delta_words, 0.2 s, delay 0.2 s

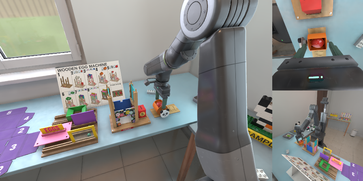R 129 462 581, 0 100 0, -27 0 96, 80. Base. Camera 1303, -2 54 84, 100 3 0

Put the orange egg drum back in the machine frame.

R down 13 tipaway 0 B500500500
